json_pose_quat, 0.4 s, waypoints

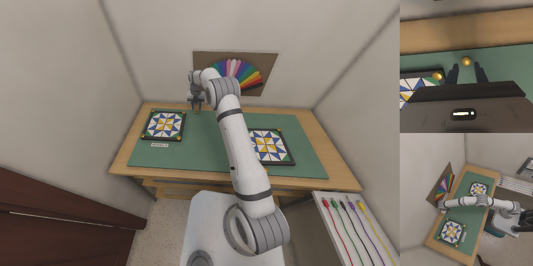R 694 300 60, 0 0 -100, 9 -100 0, 37. Base. Camera -2 162 672, 61 10 -78, 16 -99 0
{"arm": {"position": [0.694, 0.300, 0.060], "rotation": [0.002, 0.999, 0.046, 0.000], "gripper": 0.037}, "base": [0.000, 0.000, 0.000]}

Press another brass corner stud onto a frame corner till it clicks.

{"arm": {"position": [0.694, 0.300, 0.037], "rotation": [0.001, 0.999, 0.045, 0.001]}}
